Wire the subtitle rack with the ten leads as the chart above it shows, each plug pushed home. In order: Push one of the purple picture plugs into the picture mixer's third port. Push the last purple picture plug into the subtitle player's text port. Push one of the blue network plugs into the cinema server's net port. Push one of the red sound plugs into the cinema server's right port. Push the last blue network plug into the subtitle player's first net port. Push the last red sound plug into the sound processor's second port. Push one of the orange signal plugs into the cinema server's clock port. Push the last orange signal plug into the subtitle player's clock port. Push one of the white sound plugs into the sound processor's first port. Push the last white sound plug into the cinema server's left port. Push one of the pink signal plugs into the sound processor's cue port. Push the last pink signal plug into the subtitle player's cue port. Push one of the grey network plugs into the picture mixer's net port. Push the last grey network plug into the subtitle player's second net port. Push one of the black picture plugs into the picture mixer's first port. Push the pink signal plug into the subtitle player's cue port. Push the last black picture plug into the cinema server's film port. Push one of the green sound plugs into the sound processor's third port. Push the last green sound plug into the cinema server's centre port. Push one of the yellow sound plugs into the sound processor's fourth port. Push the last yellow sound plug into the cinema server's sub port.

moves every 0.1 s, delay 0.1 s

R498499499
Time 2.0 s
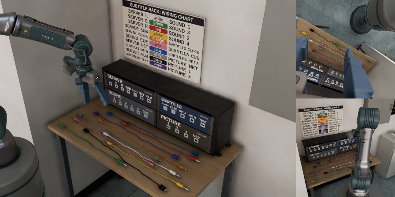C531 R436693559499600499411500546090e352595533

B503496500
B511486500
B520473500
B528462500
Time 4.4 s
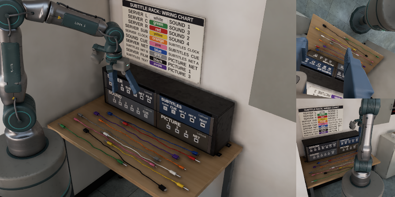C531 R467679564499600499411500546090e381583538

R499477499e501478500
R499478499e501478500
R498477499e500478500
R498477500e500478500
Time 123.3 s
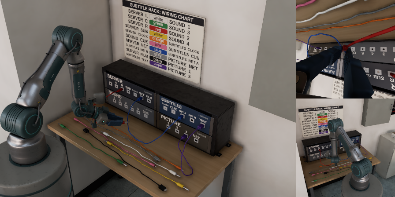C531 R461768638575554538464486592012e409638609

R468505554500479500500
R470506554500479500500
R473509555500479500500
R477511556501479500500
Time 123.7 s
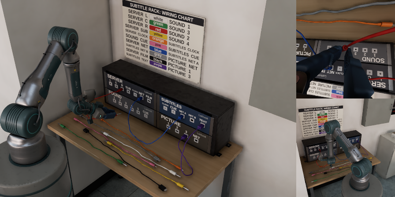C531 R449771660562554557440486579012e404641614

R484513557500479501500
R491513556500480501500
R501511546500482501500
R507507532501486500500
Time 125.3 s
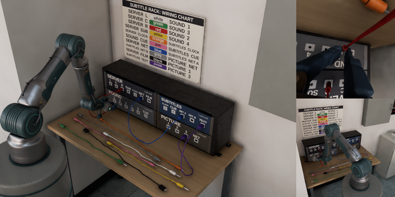C531 R448777687539554575417485554012e411650616

R504499503
R504498504
R503498504
R503498504
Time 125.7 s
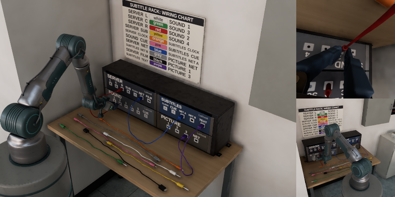C531 R449777689539554575417485554012e412651616

R502498502
hold
hold
hold
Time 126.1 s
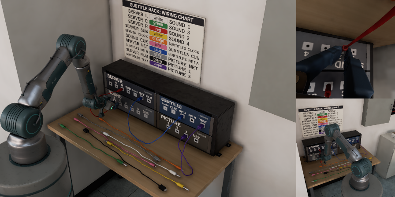C531 R450777690539554575417485554012e412651616

hold
R501499501
R502499503
R504498504
R505498505
R506498507
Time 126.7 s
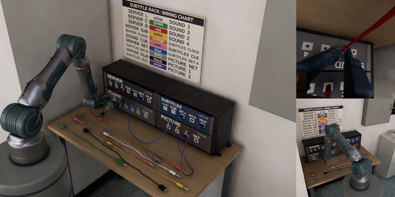C531 R451777690539554574417485554012e412651616

R505498506
R504497506
R506497508
R507498509
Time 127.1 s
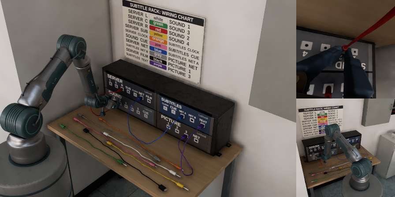C531 R452777691539555574417485554012e412651616

R508497510
R508498510
R507499509502500499492
hold
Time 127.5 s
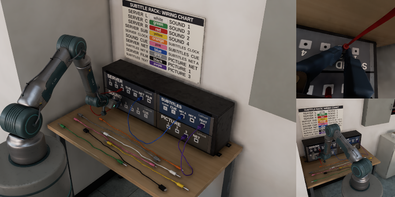C531 R454777693539555574417485554009e413652616

R502500505501500499497
hold
hold
hold
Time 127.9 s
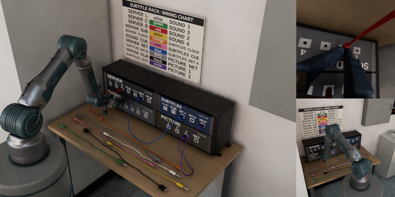C531 R454776694539555574417486554007e413652616

hold
R500500502501500500517
R497500500
R491497492501505500500
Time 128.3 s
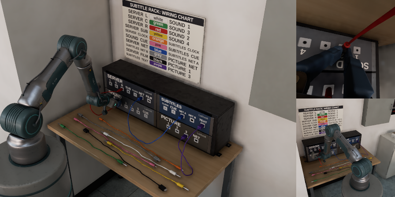C531 R454776694539554574417485554023e413652616

R487493484500509500500
R488491485500507500500
hold
hold
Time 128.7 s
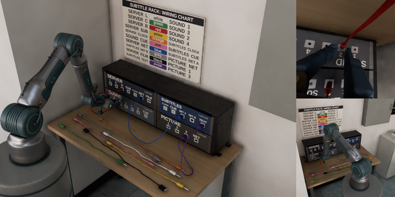C531 R450775690545554571422485561024e408649617

hold
hold
hold
hold
R505506505
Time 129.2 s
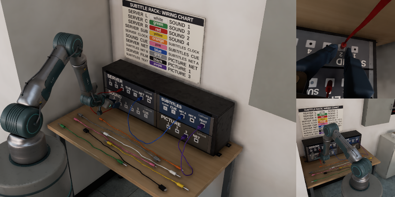C531 R450775690545554571422485561024e408649617

R509511510
R508510508
R504502503
R501498498
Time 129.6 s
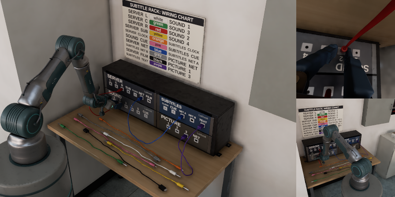C531 R453779693545554571422485561024e410653618

hold
hold
R500499499500500500485
hold
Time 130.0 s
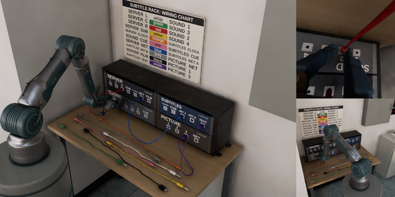C531 R453778693545554571422485561024e410653618

hold
hold
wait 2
R501499500
R502499502
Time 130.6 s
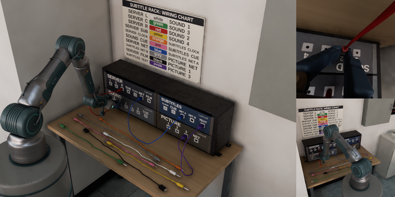C531 R453778693545554571422485561014e410653618

R504498504
R505498505
R507498507
R506498507
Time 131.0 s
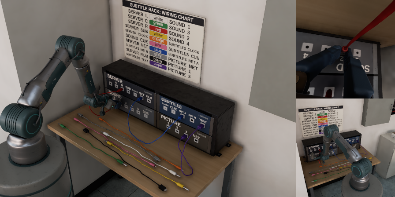C531 R454778693545555570422485561014e411653618

hold
R504497505
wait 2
R503498503501500499510
R501498502501500499506
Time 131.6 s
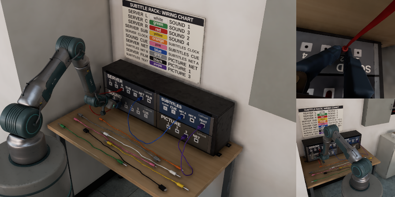C531 R455778694545555570422485561014e411653618

R499498500500500500500
R497499498
R496499497
R495499495
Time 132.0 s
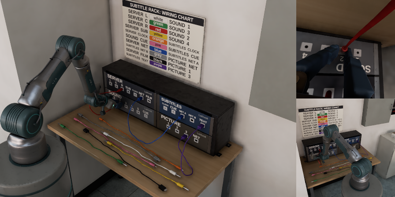C531 R454779694545555570423485562020e410653618

R497498495
hold
R501499498
R500499499500500500489
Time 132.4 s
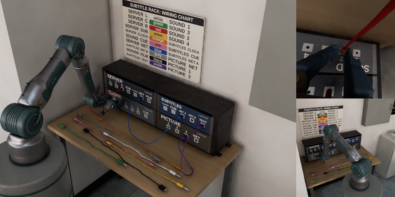C531 R453778693545555570422485561020e410653618

hold
hold
hold
hold
R501498500
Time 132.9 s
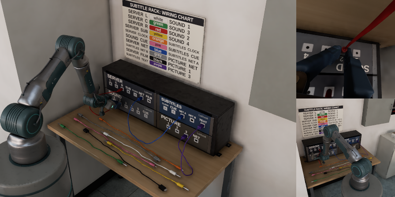C531 R453779693545555570422485561014e410653618

R503498502
R504498503
R506498505
R507498507
R508497509
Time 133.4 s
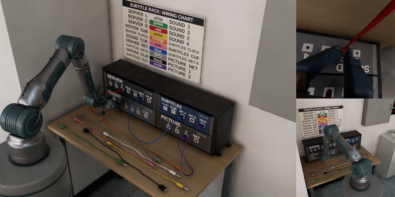C531 R454779693545556570422485561014e410653618

R507497507
hold
hold
R503498503502500499510
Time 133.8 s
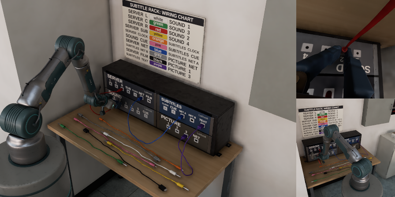C531 R454779693545557569423485562013e410653618

R499498500
hold
R497499497
hold
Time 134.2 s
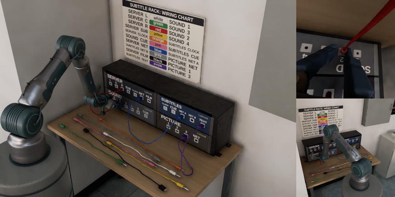C531 R454779694545556570423485562024e410653618

R497497497
R491494491
R482490481
R472486468499500500500
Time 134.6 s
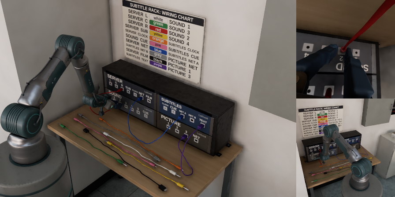C531 R450777690545555570423485561024e409650617

R466484460498500501500
R463484456493499505500
R462485456488498510500
R462483456485497512500
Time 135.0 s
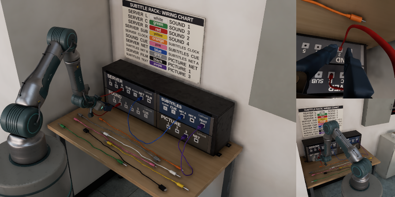C531 R436771673540564566423485562024e402636611

R463481456485496512500
R470481462490491508500
R477483469495486503497
R483486471499482500500
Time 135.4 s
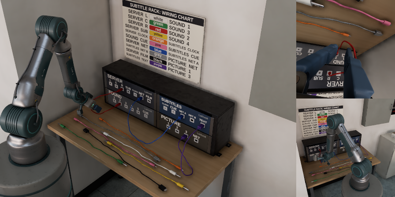C531 R423764658526576560417485555024e398622599

R485487471500480500500
R487488468500479500500
R490489467501479500500
R496492467501479500500
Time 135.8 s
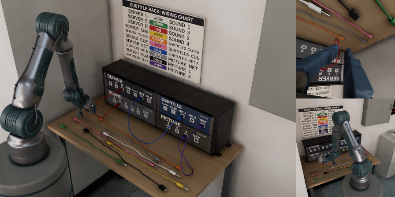C531 R418759646509576565405486529021e403617589

R504496469501479500500
R516501478500479500500
R525506489500479500500
R530510500500479500500
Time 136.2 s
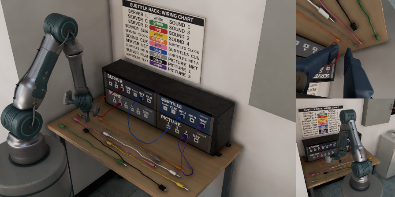C531 R423759637489575566401486500021e416618581

R529512506501480500500
R527513511501480500500
R525514513500480500500
R523515515500479500500
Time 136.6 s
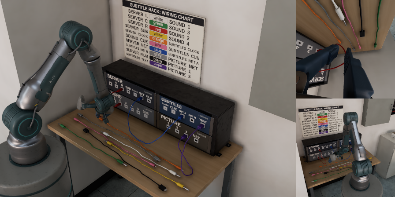C531 R433764640472574562404485475021e426624581

R521516516501479500500
R519517517501480499500
R517518518501480499500
R513520519501480500500
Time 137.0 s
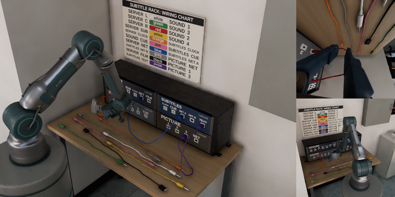C531 R443772648454573550418485445021e438640588

R510523517501480500500
R504521513500483500500
R499516508500487500500
R497507504501493500500
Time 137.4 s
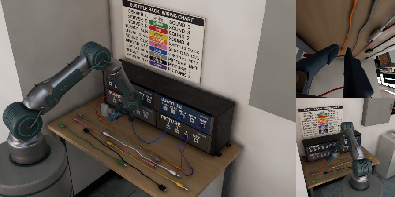C531 R446781653442572537434484427021e442654595

R498502501
hold
hold
hold
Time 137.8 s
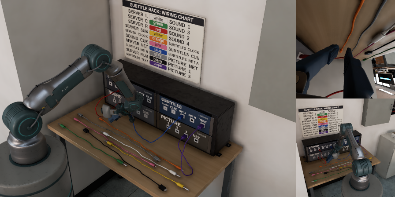C531 R445782654441572537435485425021e443656595

hold
hold
R498498500
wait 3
R491500507502500502500
R482502514504501504500
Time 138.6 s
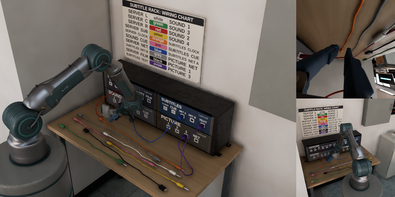C531 R445782654441572537435485425021e442656596

R475504519506502506500
R474504520507502507500
R474504520507502508500
R474504521507502507500
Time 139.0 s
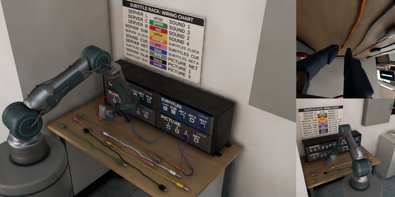C531 R436784662436563544435485426021e441661601

R477504519506502507500
R479504516506501506500
R488508509
R494511503
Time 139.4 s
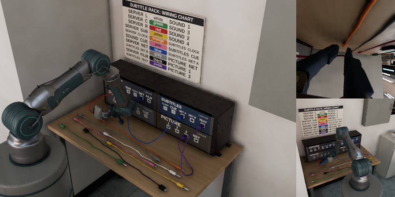C531 R427786669432553550435486426021e439668605

R499510500
R499505500
R499501500
R499501499
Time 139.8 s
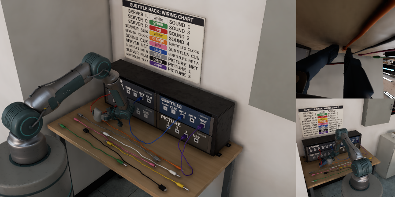C531 R427789670432553550435486426020e440670606

hold
hold
hold
R499500499500500500489
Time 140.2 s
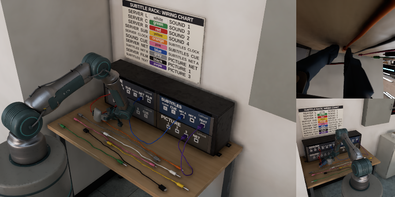C531 R427789670432553550435486426020e440670606

hold
hold
hold
R498500499499500500500
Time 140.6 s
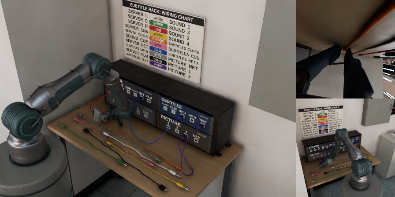C531 R427789670432552551435486426010e440670606

hold
R498500499499500500497
hold
R498500498500500500500
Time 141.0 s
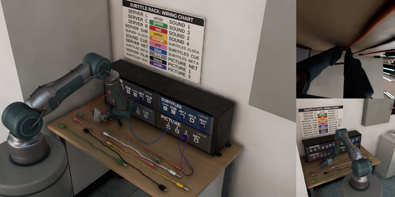C531 R427789670431553550434486426010e440670606

hold
hold
hold
R503496495
R507493491
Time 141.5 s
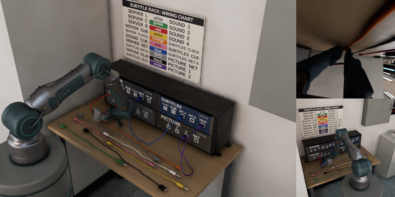C531 R427789670431552551434486426010e440670605

R508491491
R506493493
hold
R500497499
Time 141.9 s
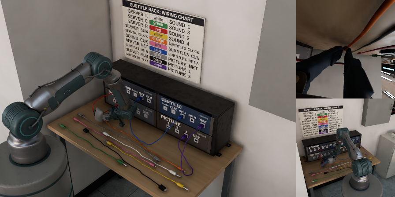C531 R430787667432553550434486426010e442668603

hold
hold
hold
hold
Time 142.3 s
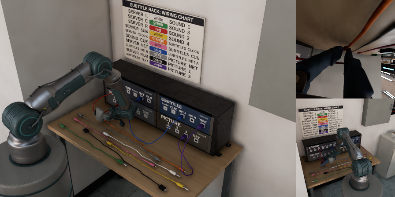C531 R430787667431553550434486426010e442668603

hold
R494489494503505503500
R488476488506510506500
R484461481508513508500
